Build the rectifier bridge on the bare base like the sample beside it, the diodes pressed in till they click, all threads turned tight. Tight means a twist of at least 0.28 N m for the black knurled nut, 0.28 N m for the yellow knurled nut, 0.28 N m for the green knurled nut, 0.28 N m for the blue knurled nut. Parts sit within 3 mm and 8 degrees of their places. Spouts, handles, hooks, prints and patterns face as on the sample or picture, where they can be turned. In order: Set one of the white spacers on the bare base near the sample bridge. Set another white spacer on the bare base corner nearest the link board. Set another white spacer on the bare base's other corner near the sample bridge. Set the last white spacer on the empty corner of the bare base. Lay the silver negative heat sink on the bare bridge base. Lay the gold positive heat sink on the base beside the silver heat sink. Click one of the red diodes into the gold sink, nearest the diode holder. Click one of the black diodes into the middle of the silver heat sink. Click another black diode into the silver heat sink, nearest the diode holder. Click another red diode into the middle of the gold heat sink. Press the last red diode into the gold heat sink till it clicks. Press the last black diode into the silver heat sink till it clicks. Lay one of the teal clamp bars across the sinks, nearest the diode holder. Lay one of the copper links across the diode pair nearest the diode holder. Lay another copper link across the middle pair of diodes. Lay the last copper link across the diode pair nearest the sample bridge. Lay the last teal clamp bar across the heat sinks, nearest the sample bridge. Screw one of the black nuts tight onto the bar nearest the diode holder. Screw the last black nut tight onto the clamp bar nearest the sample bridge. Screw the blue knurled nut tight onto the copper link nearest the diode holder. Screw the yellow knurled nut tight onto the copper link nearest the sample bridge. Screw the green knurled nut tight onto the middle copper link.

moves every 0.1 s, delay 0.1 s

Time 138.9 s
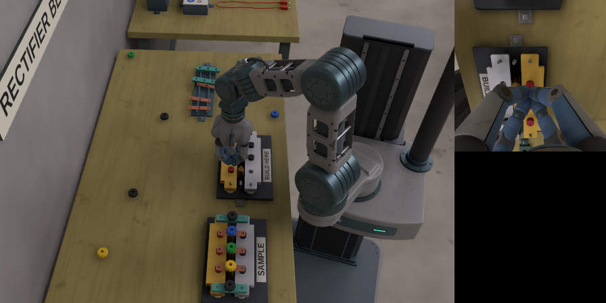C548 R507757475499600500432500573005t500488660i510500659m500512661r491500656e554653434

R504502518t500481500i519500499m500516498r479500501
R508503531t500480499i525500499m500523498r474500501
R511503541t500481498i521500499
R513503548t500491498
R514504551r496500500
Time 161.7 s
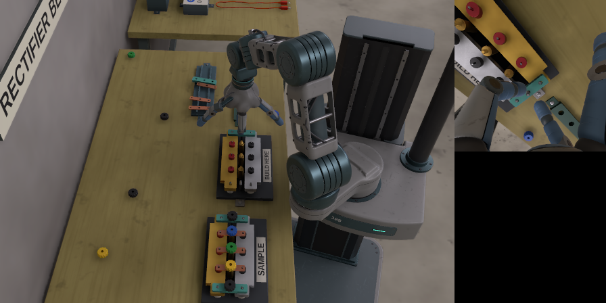C548 R514761511500600500496500600025t500478657i620500641m500522657r379500641e543658456

hold
hold
R497496505500496500500t500488500m500512500r499500499
R492493512501490500500t500476500m500524500
R485495521500481500500t500472500m500529500
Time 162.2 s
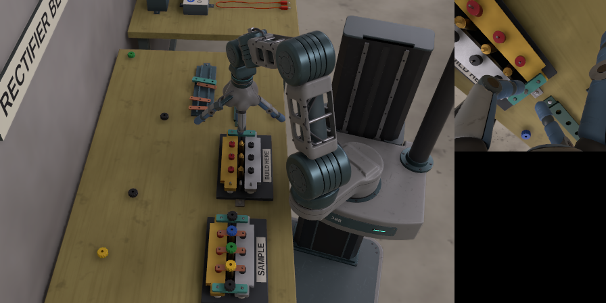C548 R512759513500600500489500599047t500466658i624500638m500532658r376500639e542659458

R479498529500474500500
R475500535500471500500
R473501537500470500500
R473502537501469500500m500502500
R473504538501469500500
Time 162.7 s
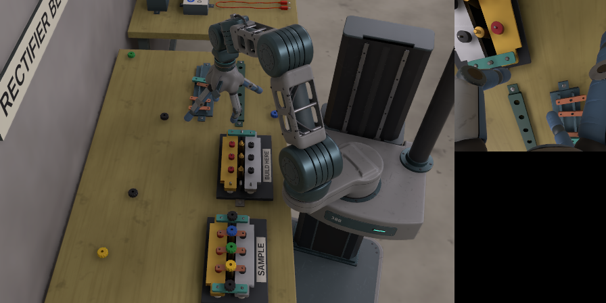C548 R499759531500600500439500580087t500447658i624500638m500553658r376500638e532665474

R473509538501470501500
R473515538500470501500
R474518535500470500500
R477518532501472501500
R483514523501478501500
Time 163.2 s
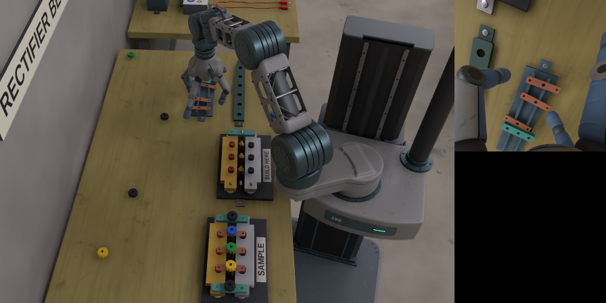C548 R485767551500600499406500535087t500447658i624500638m500553658r376500638e520677493

R489510515501486501500
R495505507501493501500
hold
hold
hold
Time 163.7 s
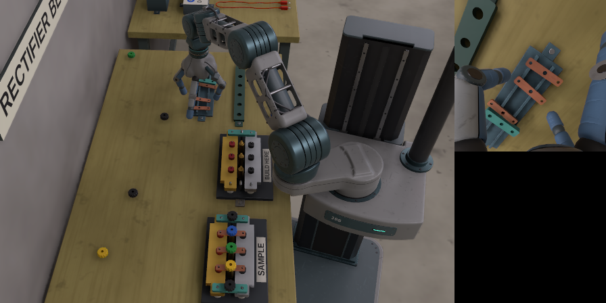C548 R482770555499600500402499522087t500447658i624500638m500553658r376500638e518680497

R500505499t500505500m500495500
R500509499500500499500
R500508499t500505500m500495500
R499505500t500506500m500495500
Rt500506500m500495500
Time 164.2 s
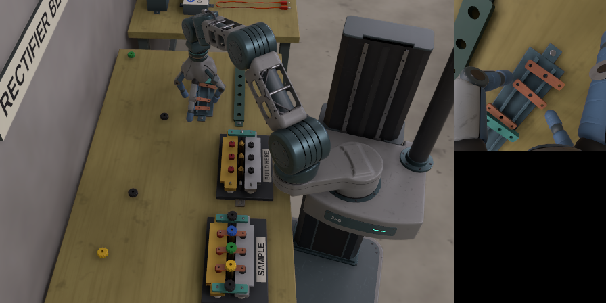C548 R482773555500600500402500522076t500453658i624500638m500548658r376500638e518681497

Rt500506500m500495500
Rt500506500m500494500
Rt500506500m500494500
Rt500506500m500494500
Rt500503499m500496499
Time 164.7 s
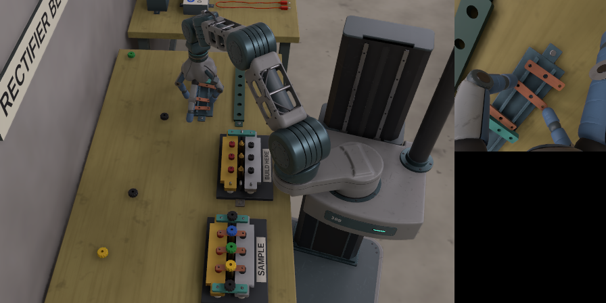C548 R482773555500600500402500522062t500461658i624500638m500542658r376500638e518681497

Rt500505497i496500504m500491497r502500502
Rt500505498i494500506r504500504
Rt500506499i493500506m500490498r506500505
Rt500505499r505500505
Rt500505499i496500503m500494499r505500504
Rt500504499i495500504m500493498r507500505
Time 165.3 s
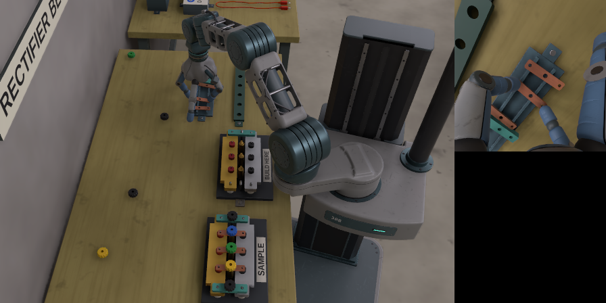C548 R482772555500600500402500522049t500467656i617500645m500534656r382500644e518681497

R501501500t500505499i493500505m500492498r506500505
Ri493500505r507500505
R500500500r507500505
R500499500t500505498i496500502r504500502
R500495500
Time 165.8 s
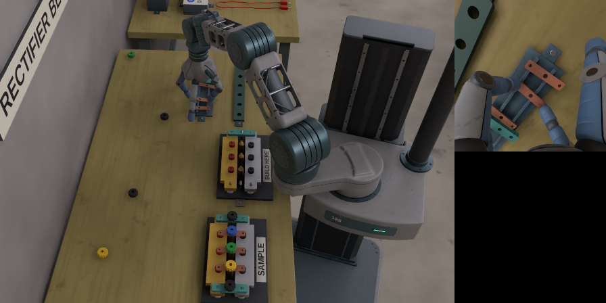C548 R482772555500600500402500522049t500467657i609500650m500535656r392500651e518681497

R501490499i497500502m500492497r501500500
R504484493500499500500i494500503r505500503
R508478486r507500504
R515473474500497500500e514482471
R522473463500496500500i496500502
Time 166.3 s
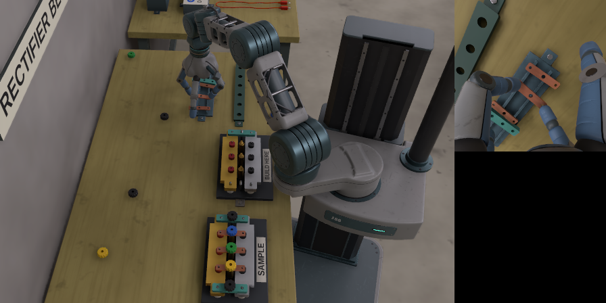C548 R485764550500600500402500521049t500467656i602500654m500535656r398500654e522675490

R526478455500496500500
R528486453500496500500i497500501r502500501
R528493452499496499500
R528497451499496499500
R528500451499496499500
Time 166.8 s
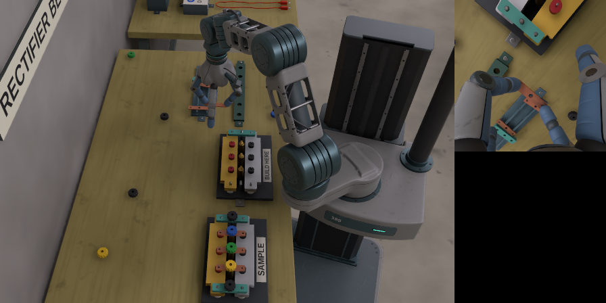C548 R499756526499600501401499513049t500467656i598500656m500535656r401500655e535662466

R528501452499496499500
R527503455500496499500
R524506459500496499500
R518507469499497499500
R511507481499498499500
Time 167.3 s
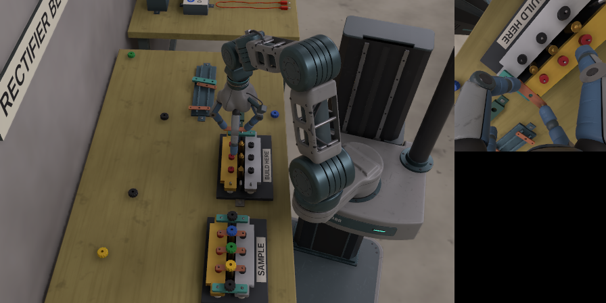C548 R513758502500600501400500505049t500467656i597500655m500535656r401500655e547657448

R505505491
hold
hold
hold
hold
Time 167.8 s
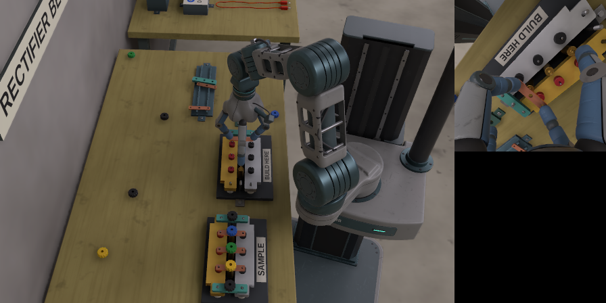C548 R515759499500600500400500504049t500467656i597500655m500535656r401500655e548656447

R501502500
R501504501500499500500
R501505501
R500504500
R500504500
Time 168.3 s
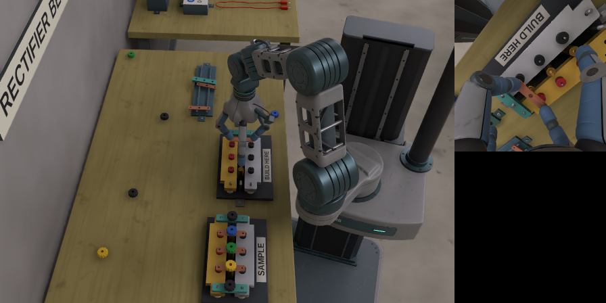C548 R515761499500600500400500503049t500467656i597500655m500535656r401500655e548657448

R500504500
R500504500
R500503500
R500502500
hold
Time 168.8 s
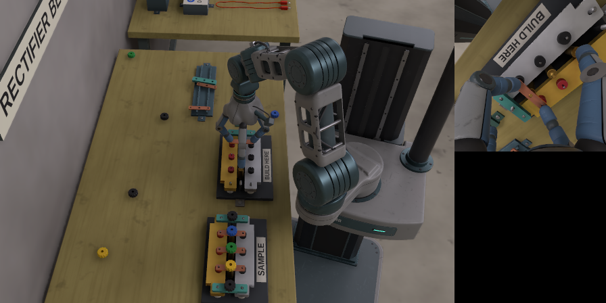C548 R515763499500600500400500503049t500467656i598500655m500535656r401500655e547657449

hold
Rt500503499i501500500m500494498r498500499
R500500500t500493501i509500496m500504500r489500493
Rt500483501i515500492m500515501r485500491
Rt500480501i521500486m500519501r481500487
R500496500i517500487m500515501r486500490
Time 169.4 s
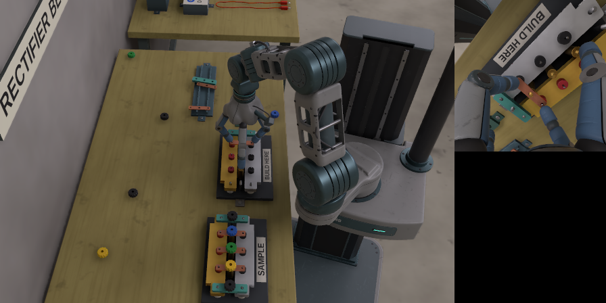C548 R515763499500600500400500503067t500456657i609500650m500542657r390500649e547657449

R500492500i510500492r489500491
R500491500i506500495
R500494501
R496497505i502500498
R491498511
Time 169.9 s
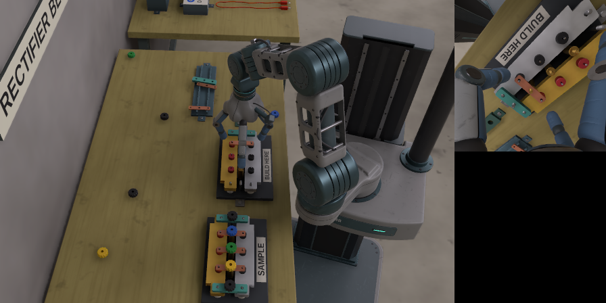C548 R515760499500600500400500503088t500446657i624500639m500553657r376500639e547657448

R485499521
R479500530500501501500
R474501536
R472501539
R471502540
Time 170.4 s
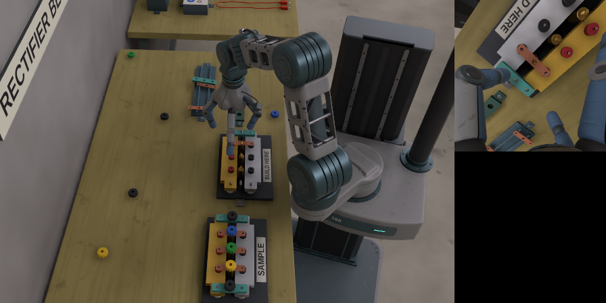C548 R504759514500600500400500504088t500446657i624500638m500553657r376500638e537661462

R472504539
R472508539
R472513539501501501500
R473517537
R476518533500501501500
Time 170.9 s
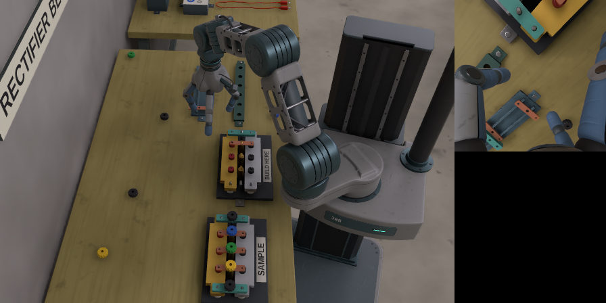C548 R489764535500600500400500505088t500446657i624500638m500553657r376500638e524671481

R482515525
R489510516
R495504507
hold
R500500500
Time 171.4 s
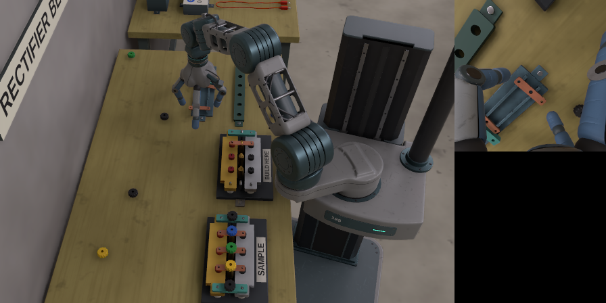C548 R482770545500600499400500505088t500446657i624500638m500553657r376500638e519677489

hold
R500501500t500505500m500495500
R500504499501500500500
R500508498501499499500t500505500m500495500
R500508499t500505500m500495500
R500506500t500505500m500495500
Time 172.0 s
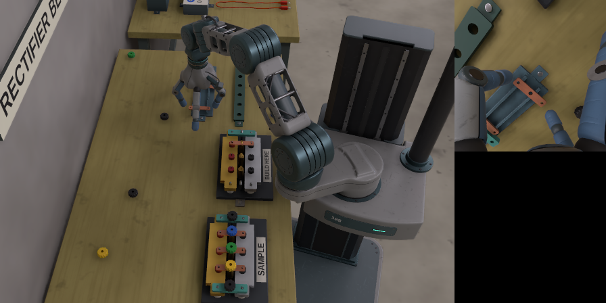C548 R482772544500600501400500505078t500452657i624500638m500548657r376500638e519678489

R500503500t500505500m500495500
Rt500505500m500495500
Rt500505500m500495500
Rt500505500m500495500
Rt500501500m500499500
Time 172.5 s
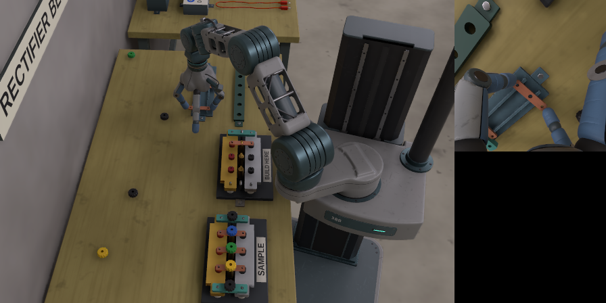C548 R482773544500600501400500505063t500459658i624500638m500542658r376500638e519678489

Rt500503499i499500501m500494498r501500501
Rt500504498i496500503m500491497r503500503
Ri495500505m500492498r505500504
Rt500505499i494500505m500493499r505500505
Ri493500505m500494499r505500504
Rt500504499i494500505m500493498r507500505
Rt500505499i493500505m500492498r506500505
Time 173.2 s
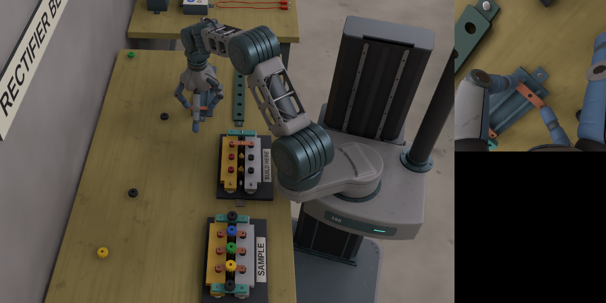C548 R482773544500600501400500505053t500464656i616500645m500536656r383500644e519678489

R500501500t500506499i493500505m500492498r507500505
R500500500i494500504m500493498r507500505
R500500500i493500504r505500503
R500499500i494500504m500492498r505500503
R500495500i494500503r504500502
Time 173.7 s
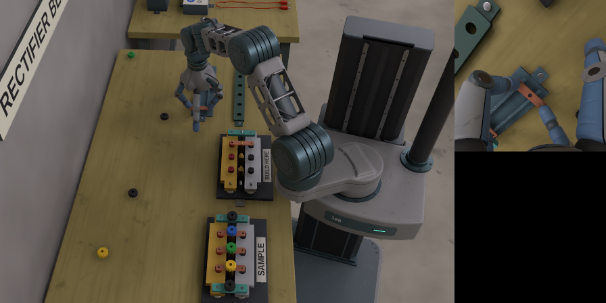C548 R482772544500600501400500505049t500466656i607500651m500533656r392500651e519678489

R501490499i495500503r505500503
R503483494
R507478487i497500501r504500502
R513474477
R518473468
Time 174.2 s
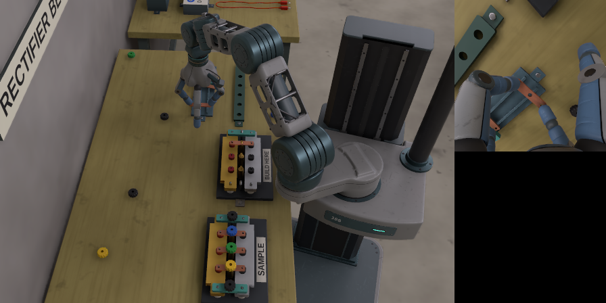C548 R484764540500600501400500505049t500466656i600500655m500533656r398500654e523672482

R522478462i497500501r502500501
R523486459
R524493458r503500501
R524497458
R524499458499499500500
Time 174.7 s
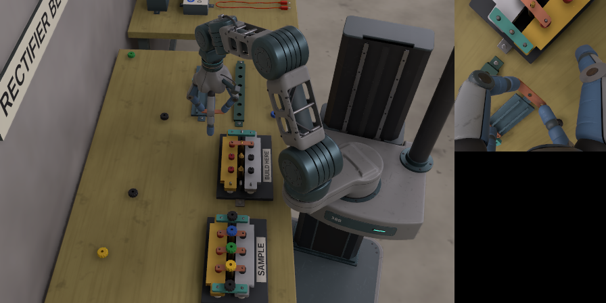C548 R496756519500600501400500505049t500465656i597500656m500533656r402500655e535661462

R524500458
R524500458
R523501458500500499500
R522504461
R520506465
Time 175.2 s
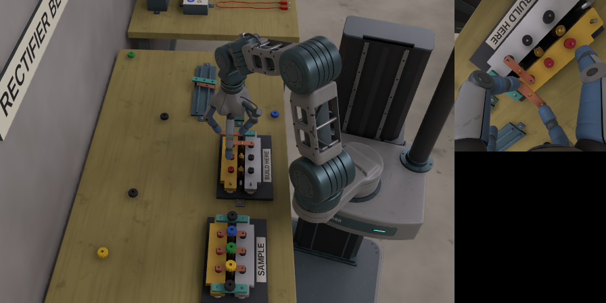C548 R509756497499600501400499504049t500465656i597500656m500533656r403500656e548656444

R515507474
R509507483
R504504492
R501501498
hold
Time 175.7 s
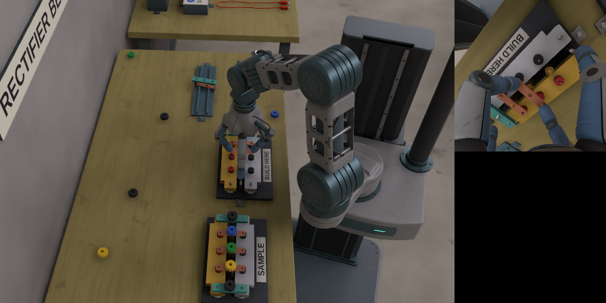C548 R515759486500600501400500504049t500465656i597500656m500533656r403500656e553655439

hold
R500502501
R500505501500499500500
R500505501
R500504500
R500503500
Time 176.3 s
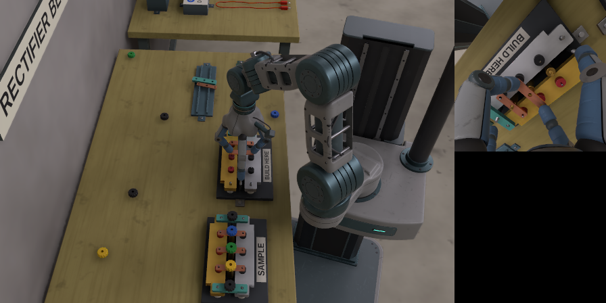C548 R514761487500600501400500503049t500465656i597500656m500533656r403500656e552655440

R500504500
R500504500
R500504500
hold
hold
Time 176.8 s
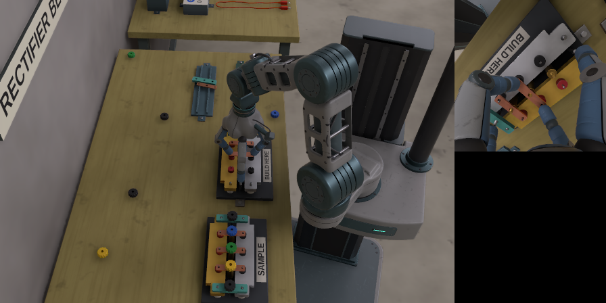C548 R514763487500600501400500503049t500465656i597500656m500533656r403500656e551655441

hold
Rt500503499i502500499m500494498r498500499
R500499500t500498500i510500495m500501500r488500494
Rt500493501i521500488m500508501r483500490
R500499500t500491501i521500487m500511501r477500484
R500496500i516500488r485500489
R500492500i509500492m500505501r490500492
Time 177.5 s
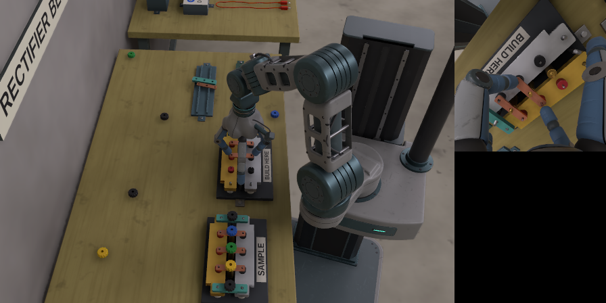C548 R514763487500600501400500503063t500458657i617500644m500541657r383500644e551655440

R500492500i505500495r495500496
R499494501
R498497506
R496498514500501500500
R492499525499502500500
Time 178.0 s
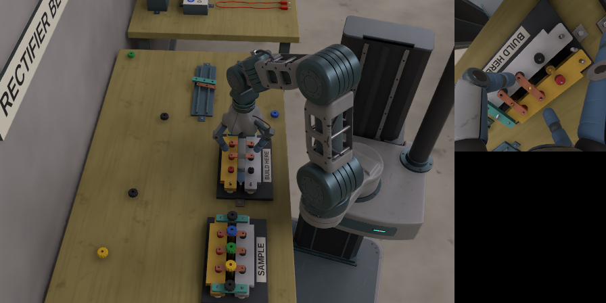C548 R514760489500600501400500503068t500456657i624500639m500544658r376500638e551655441

R488500536500503500500
R486501543500504500500
R485500546500504500500
R485500547500503500500
R485500547500503500500
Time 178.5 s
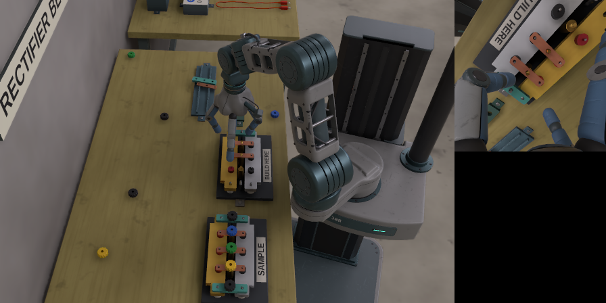C548 R507759510500600500400500509068t500456657i624500638m500544658r376500638e539659459

R485500546500504501500
R485500547501504501500
R485500547501504500500e484517534
R485500547500503500500e485518535
R485502546500503501500e485518539
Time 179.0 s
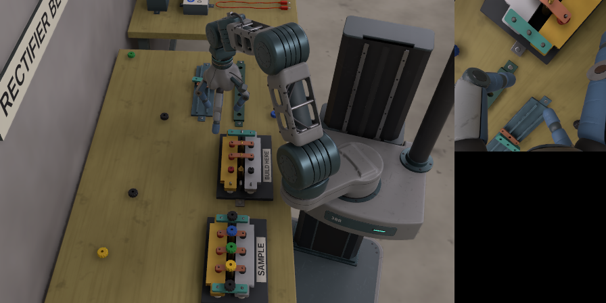C548 R499759535501600500401501516068t500456657i624500638m500544658r376500638e530668479

R485504547501503501500e485519539
R485509547501504501500
R485513546501504501500
R486517544500504500500
R488519539500503500500
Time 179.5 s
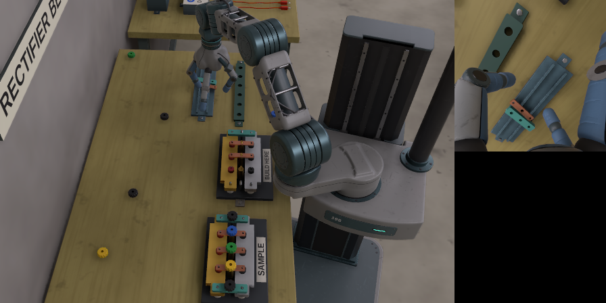C548 R490764560501600499403501522068t500456657i624500638m500544658r376500638e521680501

R491515529501502501500
R494510518
R497504508501501501500
hold
R500500500
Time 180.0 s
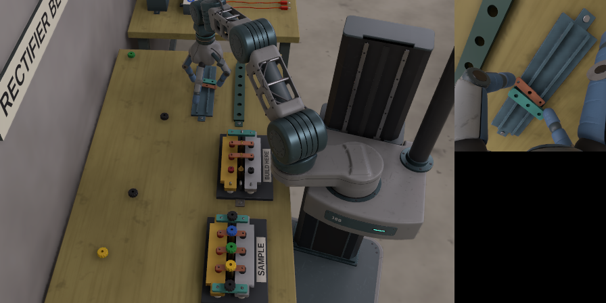C548 R487770572500600499403500525068t500456657i624500638m500544658r376500638e519686510

hold
hold
R500503499
R500506498
R500507499501499500500
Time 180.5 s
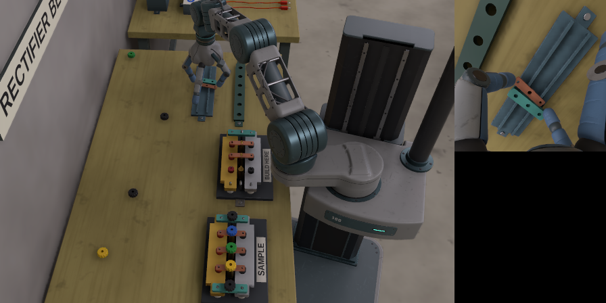C548 R487771571500600500403500525068t500456657i624500638m500544658r376500638e519686510

R500506500
R500503500500500500500
R500501500
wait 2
R501500499t500504500m500495500
R501501499
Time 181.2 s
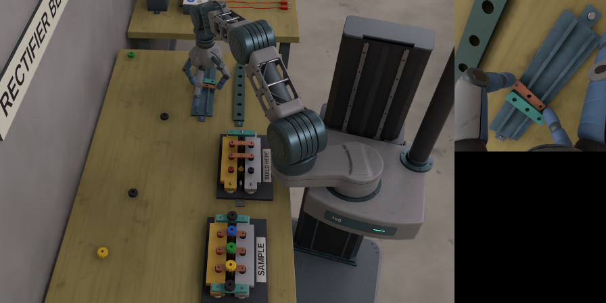C548 R487773571500600500403500525068t500457657i624500638m500544658r376500638e519687510

Rt500504500m500495500
Rt500501500m500498499
Rt500503499i499500501m500493498r501500501
Rt500504499i497500503m500491498r504500504
Rt500505499i495500505r506500505
Ri495500505r506500505
Rt500505499i495500504m500492498r505500504
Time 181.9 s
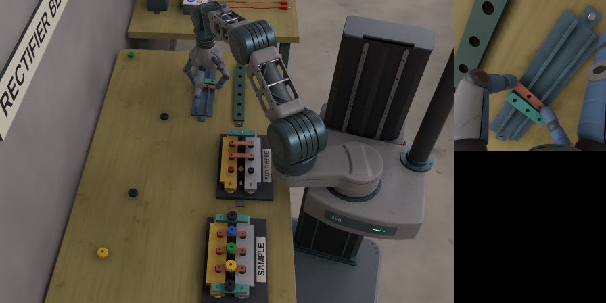C548 R487773571500600500403500525057t500461657i620500642m500537657r380500642e519687509

Rt500506499i496500503m500491498r507500505
R500501500t500506499i496500503m500492498r507500505
R500500500i493500505m500492498r507500505
Rt500505498i493500505m500491497r507500505
R500499500i493500505r507500505
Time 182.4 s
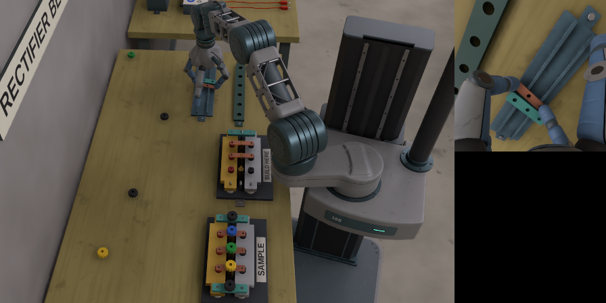C548 R487772571500600500403500525049t500465656i613500648m500533656r389500649e519687509

R500495500i493500504r507500504
R501490499
R502483493
R505478484500499500500t500505499i495500502r503500501
R508473471500497500500i495500503r504500502
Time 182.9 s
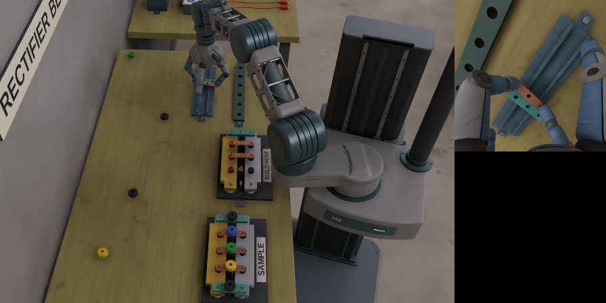C548 R487767569500600500403500525049t500465656i604500653m500533656r397500654e520682505

R511473459500497500500i494500503r504500502
R513478451500497500500
R515486447499496499500
R515493446499496499500
R515497446500496499500
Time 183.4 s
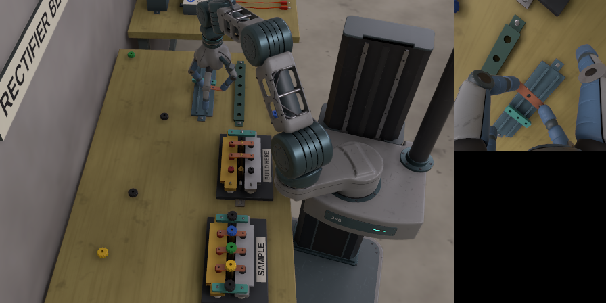C548 R494756545499600500402499518049t500465656i598500656m500533656r401500655e528668482

R515499445500496499500
R515499445499496499500
R515500446499496499500
R515500447499496500500
R515500446499496500500
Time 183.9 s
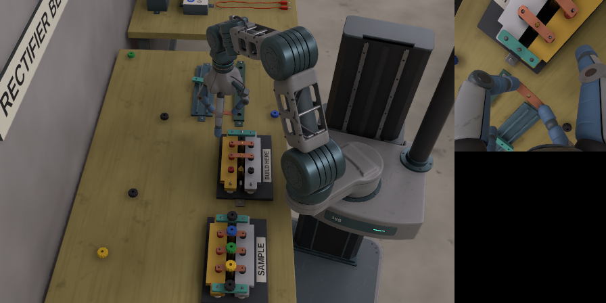C548 R502756516500600501401500511049t500465656i598500656m500533656r401500655e539659458

R515499446499497499500
R515500446499497499500
R515502448500496499500
R514504450500496499500
R512505455499496500500
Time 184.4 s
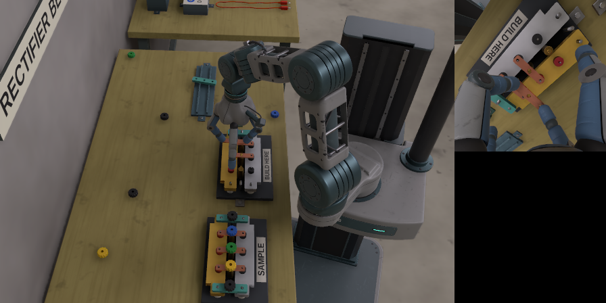C548 R511756487500600501400500504049t500465656i598500656m500533656r401500655e553654438

R509506467499497500500
R506507479
R502505490
hold
R500500500
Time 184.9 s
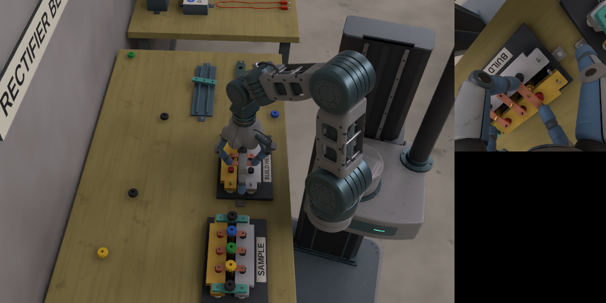C548 R514759474500600501400500501049t500465656i598500656m500533656r402500656e558654432

hold
hold
R500502500500499500500
R499504500
R499504500
R500503501
